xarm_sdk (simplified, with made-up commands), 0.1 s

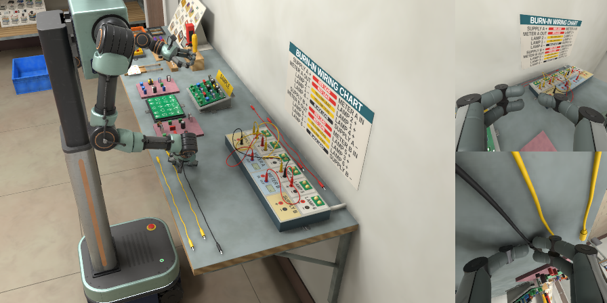R 280 -117 6, 1 58 -81, -88 38 26, 5, tips 0 -12 130, 12 10 130, -12 10 131. L 422 148 323, 77 -54 -33, -57 -82 0, 18, tips 0 18 130, 12 -17 130, -12 -17 130. Base. Camera -65 -1645 1197, 27 76 -59, 94 -34 0
right.set_servo_cartesian([279.8, -117.1, 6.1, 162.0, 31.4, -123.1])
right.set_gripper_position(34)
right.move_thumb(0.0, -12.2, 129.5)
right.move_index(11.5, 10.3, 130.4)
right.move_middle(-11.5, 9.5, 130.6)
left.set_servo_cartesian([422.2, 147.8, 323.0, 179.8, -70.9, -34.9])
left.set_gripper_position(123)
left.move_thumb(0.0, 18.2, 129.7)
left.move_index(11.5, -17.1, 130.4)
left.move_middle(-11.5, -17.1, 130.4)
base.move(0.0, 0.0, 0.0)

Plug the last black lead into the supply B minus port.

right.set_servo_cartesian([276.7, -116.2, 3.0, 161.1, 31.2, -123.5])
right.set_gripper_position(0)
right.move_thumb(0.0, -9.0, 129.3)
right.move_index(11.5, 5.3, 130.4)
right.move_middle(-11.5, 4.6, 130.6)
left.set_servo_cartesian([422.2, 147.8, 323.2, 180.2, -70.8, -35.3])
left.set_gripper_position(125)
left.move_thumb(0.0, 18.7, 129.2)
left.move_index(11.5, -17.0, 130.6)
left.move_middle(-11.5, -17.0, 130.7)
base.move(-0.1, 0.1, 0.0)
